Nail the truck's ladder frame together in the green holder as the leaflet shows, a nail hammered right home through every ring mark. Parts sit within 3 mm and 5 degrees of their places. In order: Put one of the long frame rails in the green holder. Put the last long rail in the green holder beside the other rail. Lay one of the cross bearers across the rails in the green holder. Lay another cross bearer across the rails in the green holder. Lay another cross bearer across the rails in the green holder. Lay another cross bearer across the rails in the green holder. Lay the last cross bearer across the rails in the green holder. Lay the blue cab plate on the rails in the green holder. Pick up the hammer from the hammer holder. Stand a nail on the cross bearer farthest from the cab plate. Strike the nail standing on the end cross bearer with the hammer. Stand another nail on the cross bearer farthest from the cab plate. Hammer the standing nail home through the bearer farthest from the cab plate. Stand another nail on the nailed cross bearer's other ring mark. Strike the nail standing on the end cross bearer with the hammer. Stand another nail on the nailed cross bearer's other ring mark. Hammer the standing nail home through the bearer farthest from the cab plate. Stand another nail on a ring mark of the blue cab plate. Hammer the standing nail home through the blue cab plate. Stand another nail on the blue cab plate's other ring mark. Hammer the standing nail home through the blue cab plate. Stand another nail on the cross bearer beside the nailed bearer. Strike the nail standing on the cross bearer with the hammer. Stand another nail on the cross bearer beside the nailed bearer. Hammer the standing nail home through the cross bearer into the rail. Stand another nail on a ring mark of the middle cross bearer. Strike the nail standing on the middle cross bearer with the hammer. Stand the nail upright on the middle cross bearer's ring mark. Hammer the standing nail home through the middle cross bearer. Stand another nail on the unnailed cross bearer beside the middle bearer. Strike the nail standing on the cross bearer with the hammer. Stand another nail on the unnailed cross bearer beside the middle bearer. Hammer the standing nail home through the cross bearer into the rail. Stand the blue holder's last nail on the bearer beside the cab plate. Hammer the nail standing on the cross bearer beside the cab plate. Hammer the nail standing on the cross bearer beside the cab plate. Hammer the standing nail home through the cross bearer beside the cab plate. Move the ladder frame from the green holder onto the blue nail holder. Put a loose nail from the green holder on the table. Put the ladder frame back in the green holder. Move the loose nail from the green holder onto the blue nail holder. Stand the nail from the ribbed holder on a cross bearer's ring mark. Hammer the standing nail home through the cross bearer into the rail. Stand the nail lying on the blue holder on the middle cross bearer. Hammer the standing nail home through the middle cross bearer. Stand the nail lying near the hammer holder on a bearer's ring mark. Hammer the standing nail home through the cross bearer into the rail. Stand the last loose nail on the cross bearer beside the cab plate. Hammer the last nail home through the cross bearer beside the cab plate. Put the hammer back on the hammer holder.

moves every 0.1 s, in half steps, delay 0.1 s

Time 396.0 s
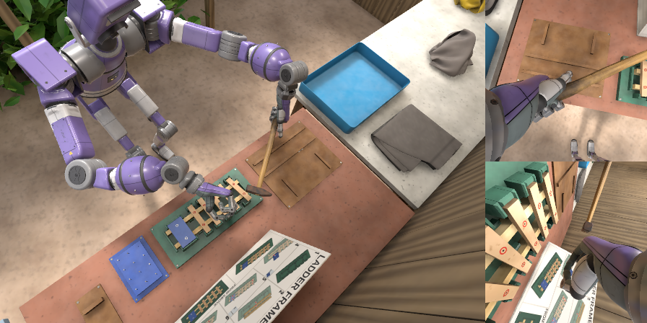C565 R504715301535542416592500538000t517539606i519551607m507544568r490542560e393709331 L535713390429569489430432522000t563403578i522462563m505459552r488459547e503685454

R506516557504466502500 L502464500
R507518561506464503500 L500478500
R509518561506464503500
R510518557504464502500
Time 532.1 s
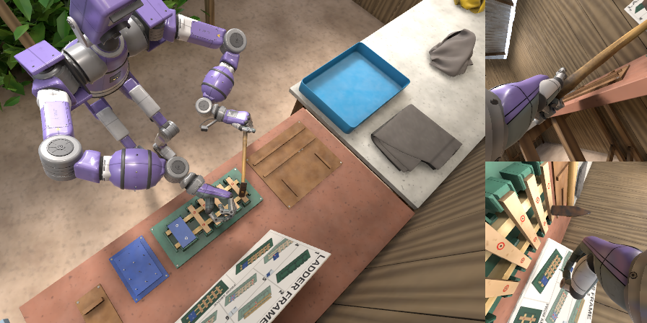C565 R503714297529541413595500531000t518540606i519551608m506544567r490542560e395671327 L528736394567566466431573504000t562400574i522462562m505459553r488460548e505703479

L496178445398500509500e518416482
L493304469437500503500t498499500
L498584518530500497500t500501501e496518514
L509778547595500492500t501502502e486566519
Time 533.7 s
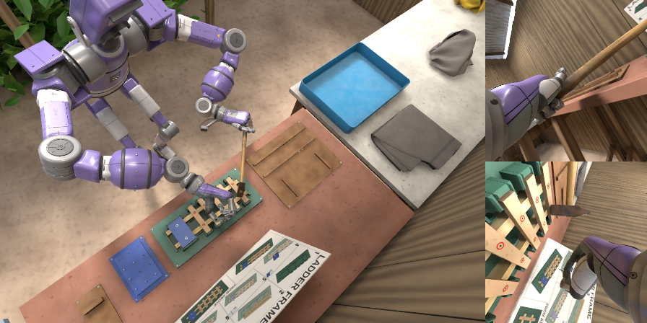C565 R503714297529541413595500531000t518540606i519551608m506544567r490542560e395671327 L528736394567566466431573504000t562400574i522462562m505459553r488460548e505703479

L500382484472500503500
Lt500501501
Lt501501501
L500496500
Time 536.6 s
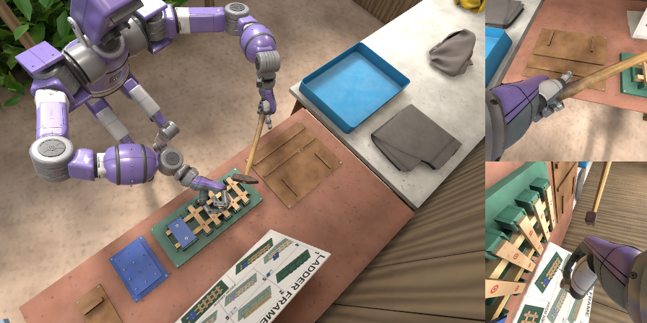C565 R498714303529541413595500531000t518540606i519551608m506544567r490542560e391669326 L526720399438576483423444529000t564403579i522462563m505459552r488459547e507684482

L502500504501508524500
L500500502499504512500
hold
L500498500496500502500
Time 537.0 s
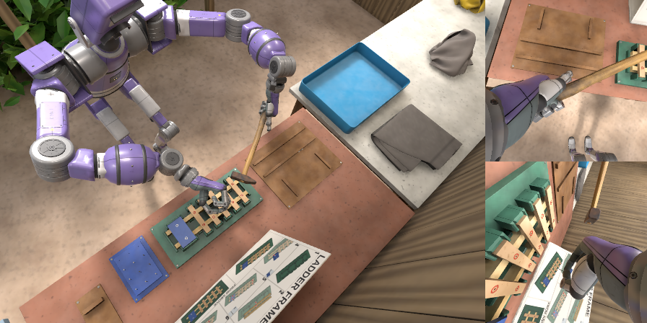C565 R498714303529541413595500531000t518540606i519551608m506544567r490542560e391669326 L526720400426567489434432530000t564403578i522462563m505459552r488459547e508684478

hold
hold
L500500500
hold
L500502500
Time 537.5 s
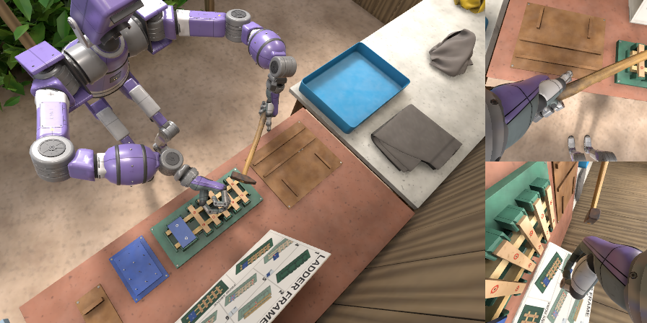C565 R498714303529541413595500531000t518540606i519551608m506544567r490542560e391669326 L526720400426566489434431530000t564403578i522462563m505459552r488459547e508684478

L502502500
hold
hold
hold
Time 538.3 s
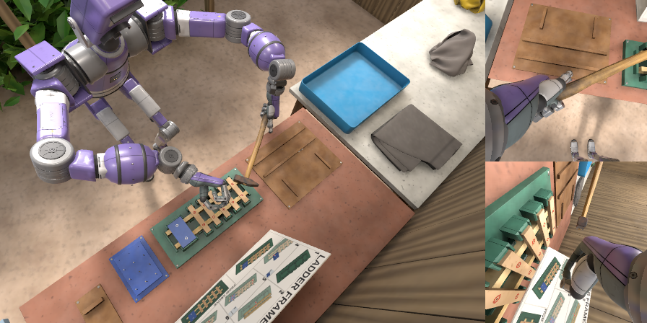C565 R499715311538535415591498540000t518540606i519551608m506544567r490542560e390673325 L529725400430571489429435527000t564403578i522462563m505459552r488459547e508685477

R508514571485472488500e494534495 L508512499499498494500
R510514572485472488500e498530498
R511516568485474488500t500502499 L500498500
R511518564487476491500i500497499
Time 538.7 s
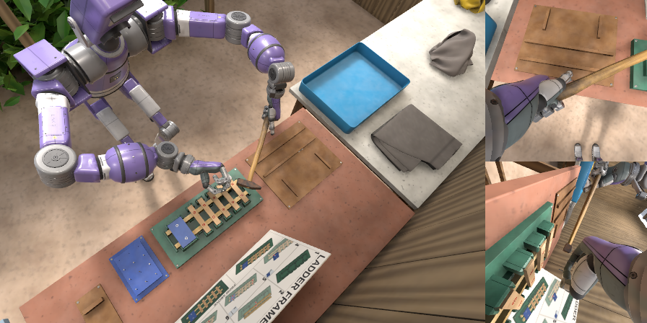C565 R502718326557522421581496558000t518540606i519551608m506544567r490542560e390680324 L530727400432573489427436525000t564403578i522462563m505459552r488459547e508685477

R519524550489480493500t500503498m500500499r500500499
R529530533492486495500t500503499
R529532515
R525530507t500502499i500498499
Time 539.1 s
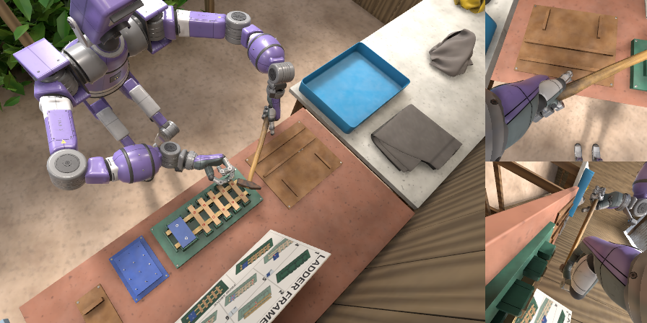C565 R507724334566516427575496566000t518539606i519550608m506544566r490542559e394688326 L530727400432573489427436525000t564403578i522462563m505459552r488459547e508685477

R514522500m500500501r500500501
R504518498e504508502
R500516500e504508502
R500516500e502510502
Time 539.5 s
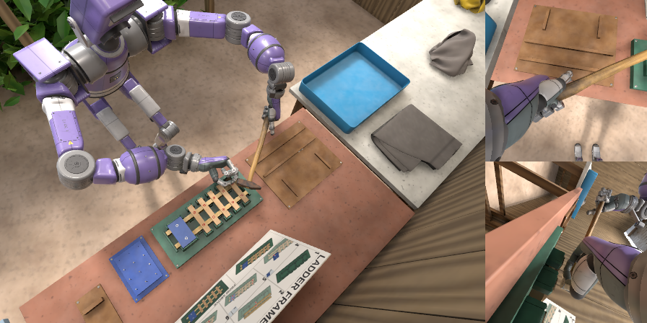C565 R509728334566515427575496566000t517539606i519550608m506543567r490542560e396690327 L530727400432573489427436525000t564403578i522462563m505459552r488459547e508685477

Re502510502
hold
hold
R500498500
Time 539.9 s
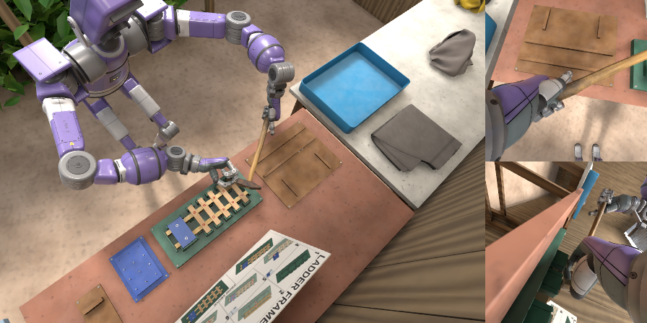C565 R509729334566515427575496566000t517539606i519551608m506543567r490542560e396692327 L530727400432573489427436525000t564403578i522462563m505459552r488459547e508685477

hold
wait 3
L500496500
R500498502
hold
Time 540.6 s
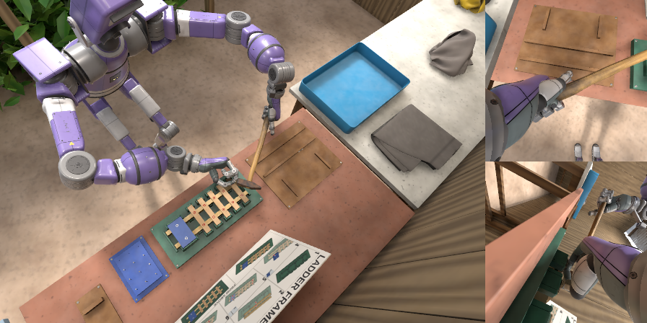C565 R510729334566516427575496566000t517539606i519550608m506543567r490542560e396691327 L530727400432573489427436525000t564403578i522462563m505459552r488459547e508685477

hold
hold
R500500500 L487500505
L475502507494500501500
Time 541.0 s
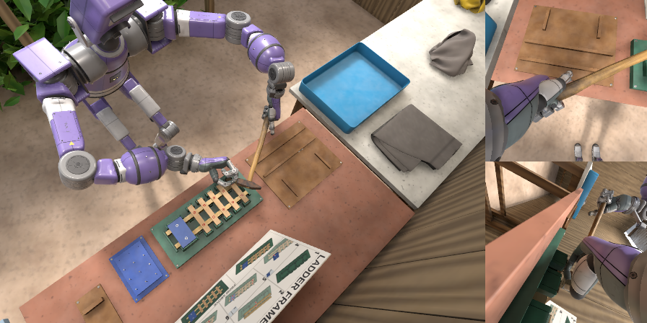C565 R510729335566515427575496566000t517539606i519550608m506543567r490542560e396691327 L529727400432573489427436525000t564403578i522462563m506459552r488459547e508685478

L473506509
L479508508
L490510503496500500500
L496510500498500500500
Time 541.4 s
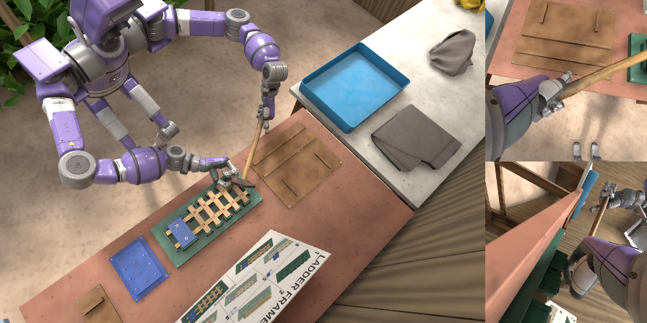C565 R510729335566515427575496566000t517539606i519550608m506543567r490542560e396691327 L525729401432573489427437526000t564403578i522462563m505459552r488459547e507687482

L500508500500500498500
L500504500502500496500
hold
hold
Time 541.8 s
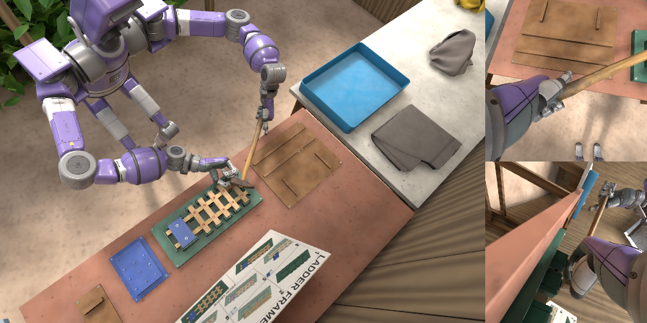C565 R509729335566516427575496566000t518539606i519550608m506543567r490542560e396691327 L525730401434574490426437524000t564403578i522462562m505459552r488459547e507687481

hold
hold
hold
L500502502
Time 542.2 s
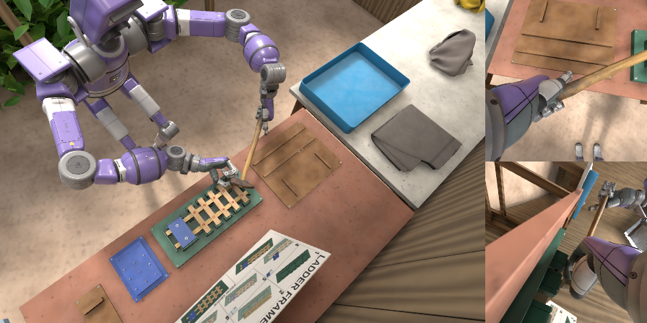C565 R509729335566515427575496566000t518539606i519550608m506543567r490542560e396691327 L525730401434574490426437525000t564403578i522462562m505459552r488459547e507687481

L500502502500500498500
hold
hold
R500500500
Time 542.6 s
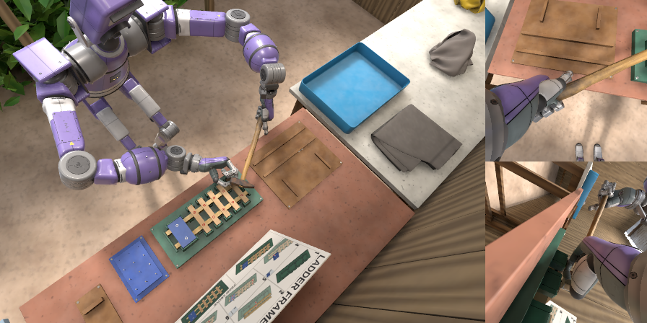C565 R510729335566515427575496566000t518539606i519550608m506543567r490542560e396691327 L525731401434574490426438524000t564403578i522462562m505459552r488459547e507687481

R500502500
hold
hold
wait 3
R500504500
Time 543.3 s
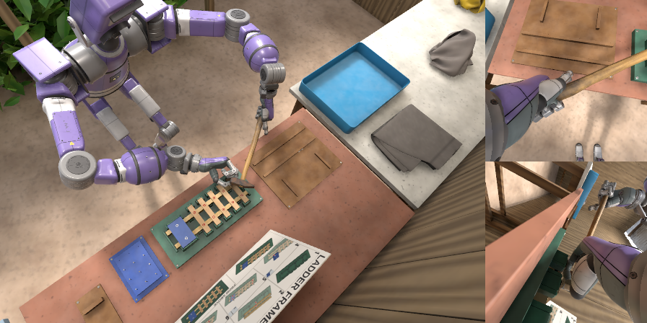C565 R510729335566515427575496566000t517539606i519550608m506543567r490542560e396692327 L525731401434574490426438524000t565403578i522462562m505459552r488459547e507687481

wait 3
Ri500499499
Rt501500500i500499500
Rt500499500i500501500
Rt500498500i500502500
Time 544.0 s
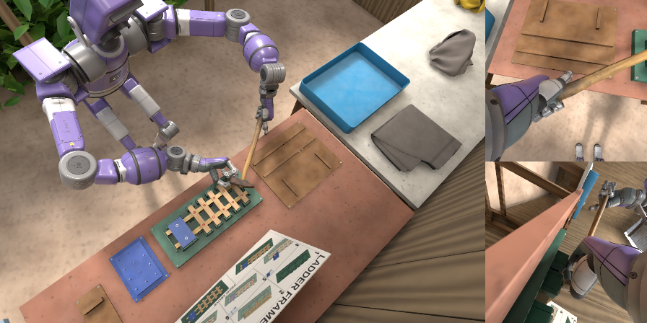C565 R509729335566516427575496566000t518539606i519551608m506544567r490542560e396692327 L525731401434574490426438525000t565403578i522462562m505459552r488459547e507687481

Rt500497500i500503500
Rt500496500i500503500
Rt500492500i499510500m500500502r500499502
Rt500494500m500501503r500499504
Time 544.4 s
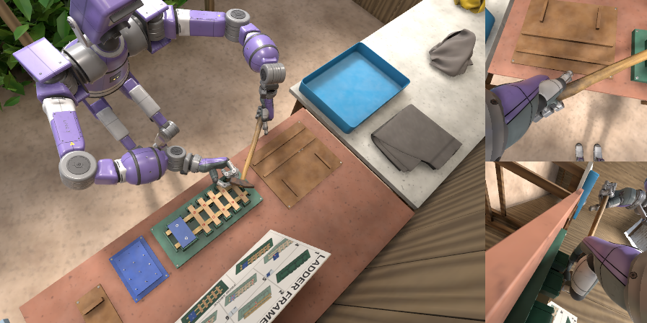C565 R509729335566516427575496566000t517536606i519554608m506544567r490542560e396692327 L525731401434574490426438525000t565403578i522462562m505459552r488459547e507687481

Rt500497500i499507500m500500505r500499504
Rm500500505r500499503
R491498507r500499502
R479494522e490492495
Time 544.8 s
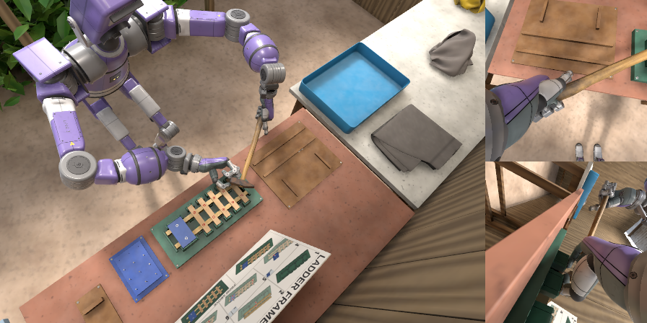C565 R509729335566515427575496566006t517531606i518563608m506544573r490540565e396692327 L525731401434574490426438524000t565403578i522462562m505459552r488459547e507687481

R475474527r500500501e489478493 Le501490494
R484444518e487458491
R493436489e483454490
R499452452e475466489
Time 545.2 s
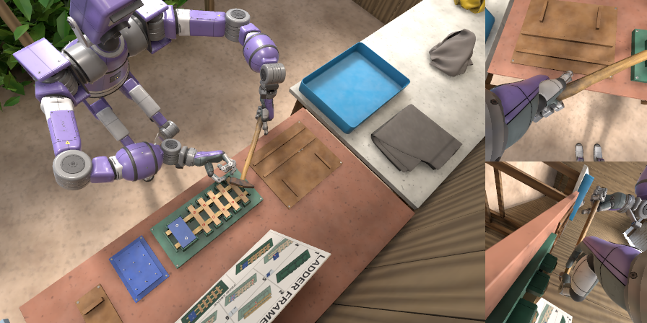C565 R505721339566515427575496567006t517532606i518563608m506544574r490540566e393685325 L525731401434574490426438525000t565403578i522462562m505459552r488459547e507687482

R501476434e475486491
R502498444e481502494
R502508466e488508497
Re498506500
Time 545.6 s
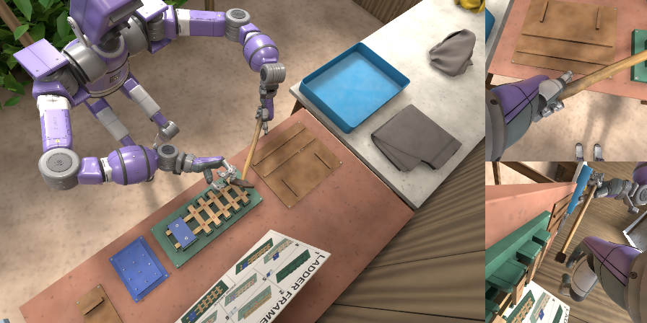C565 R506717327566516427575496566006t517532606i518563608m506544574r490540566e389684324 L525731401434574490426438524000t565403578i522462562m505459552r488459547e507687482

hold
R498500500
hold
R500502500500498498500
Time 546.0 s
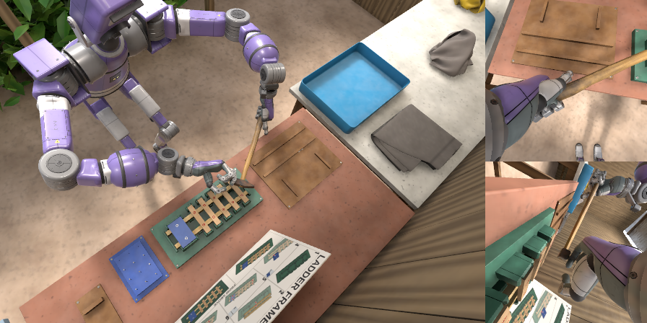C565 R505718326566516427575496566006t517532606i518563608m506544574r490540566e389684324 L525731401434574490426438524000t565403578i522462562m505459552r488459547e507687482

R500504500
R498506498
R500508498
R500508500
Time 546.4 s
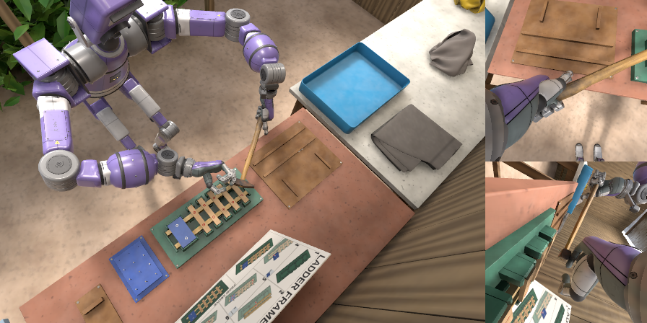C565 R505719326567515427574496567006t517532606i518563608m506544574r490540566e388686324 L525731401434574490426438524000t565403578i522462562m505459552r488459547e507687482

R500510500
R500512498498500500500i500500499
R500514498
Ri500499499
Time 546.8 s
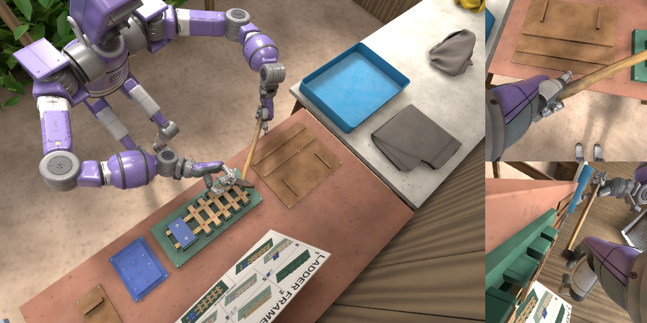C565 R506719326567514427574495567007t517532606i518563608m506544574r490540566e388687324 L525731402434574490426438524000t565403578i522462562m505459552r488459547e507687481

R498514500
L500500498500502500500
Ri500498500
hold
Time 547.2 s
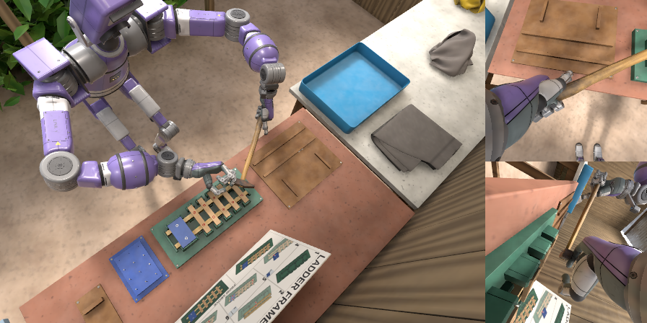C565 R505719326567514427574495567007t517531606i518564608m506544574r490540566e388687324 L525730402434574490426437524000t565403578i522462562m505459552r488459547e507687481

R500514500
hold
hold
R500518498i500498499
R498522498
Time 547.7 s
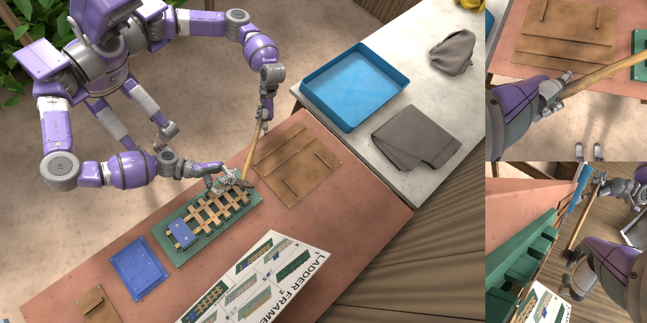C565 R505719326567514427574495567007t517531606i518563608m506544574r490540566e388687324 L525730401434574490426437524000t564403578i522462562m505459552r488459547e507687481

R498524498i500497499
R498528498
hold
Ri501496499
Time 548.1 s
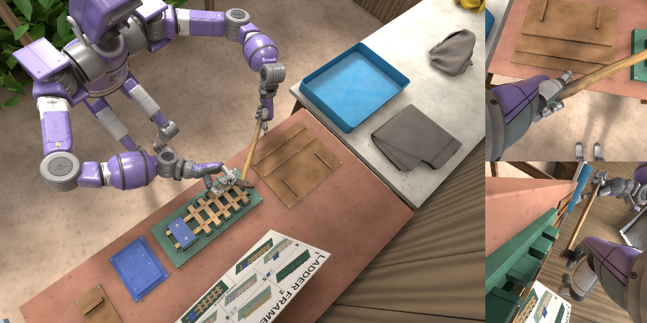C565 R505720326567513427574494567007t517531606i517564608m506544574r490540566e388688324 L524730402434574490426437524000t564403578i522462562m505459552r488459547e507687481

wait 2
R498530498
R498532498i501495498
R498536496
R498538496
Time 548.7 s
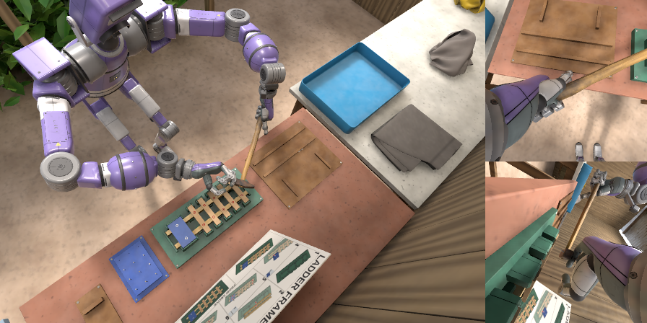C565 R505720326567513427574493567007t517531606i517564608m506544574r490540566e388689324 L524730402434574490426437524000t564403578i522462562m506459552r488459547e507687481

R498540496
R498538496i501495498
R498538498i501494498
R498540498
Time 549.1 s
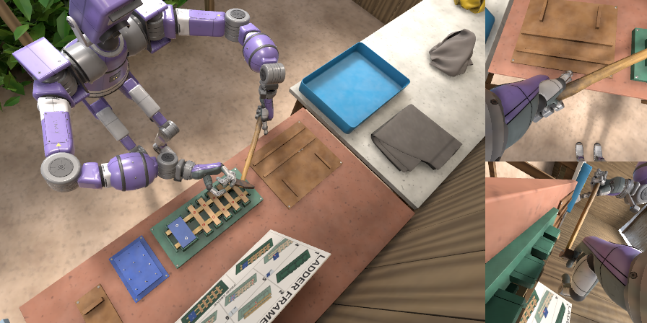C565 R505720325567513427574492567007t517531606i518564608m506544574r490540566e388690324 L524730402434574491426437524000t564403578i522462562m506459552r488459547e507687481

R498542496
hold
R498544496e508506503
R498546496i501493498e508506503 L504502498
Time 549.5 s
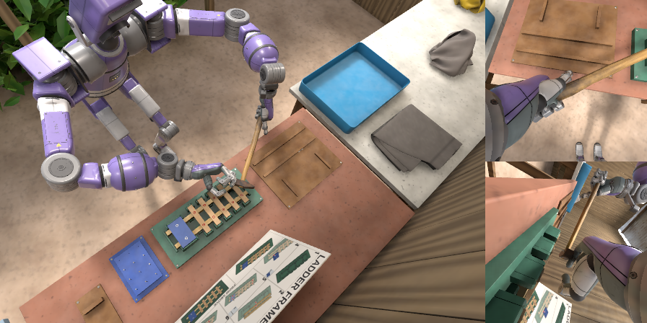C565 R505720325567513427574492567007t517531606i517564608m506544574r490540566e388690324 L524730402434574491426437524000t564403578i522462562m506459552r488459547e507686481

Re504508502
R496548496
R496550496
R498552496i502492498
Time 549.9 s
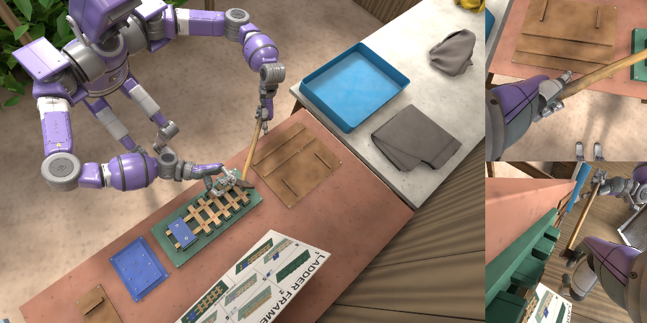C565 R505721325568513427574491567007t517531606i517564608m506544574r490540566e388690324 L524730402434574491426437524000t564403578i522462562m506459552r488459547e507686481

R499554494i502492497
R497556494
R496556496i502491497
R496556496
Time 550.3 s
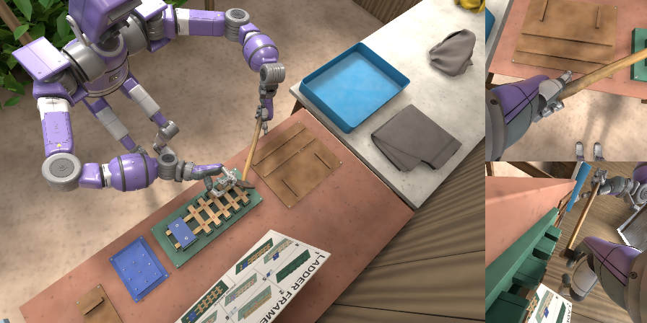C565 R506721325568513427574491567008t517531606i517565609m506544574r490540566e388691324 L524730401434574491426437524000t564403578i522462562m506459552r488459547e507686480

Ri502490496
R494554497
Ri502489496
Ri502490496
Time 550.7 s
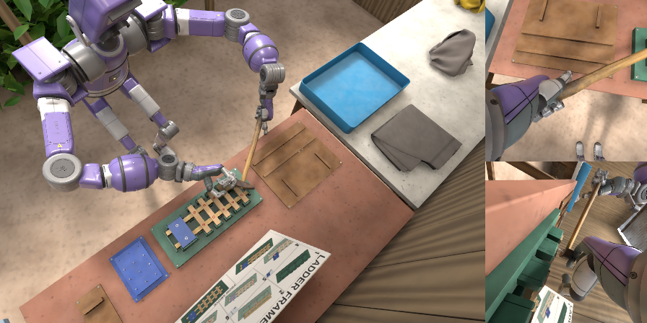C565 R505726325567515428574492567006t517531606i518561607m506544574r490540566e388693324 L524731402434574492426437523000t564403578i522461563m506459552r488460547e507686480

R498520496
R499520494i501495498
Ri501496499
Ri501497499
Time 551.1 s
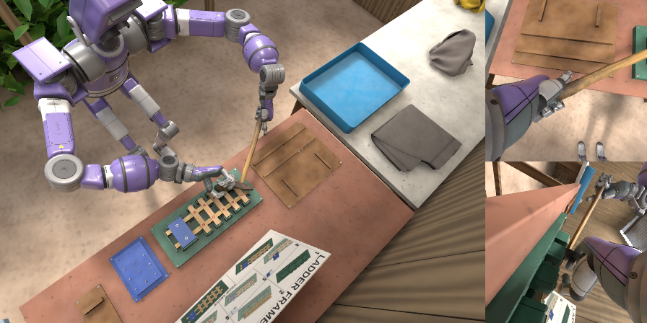C565 R505726325567514428574493567005t517532606i518559606m506544574r490540566e388692324 L524731401434575493426437524000t564403578i522461563m506459553r488460547e507686480

Ri501498499
Ri501498499
Ri501499500
hold
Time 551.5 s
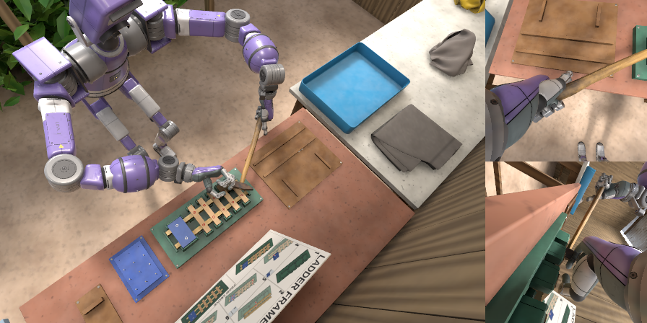C565 R505726325567514428574494567005t517532606i518560607m506544574r490540566e388692324 L524731401434575493426437524000t564403578i522461563m506459553r488460547e507686480

R498512496
R498492496i501499500
R498470496
R500452498e500458496
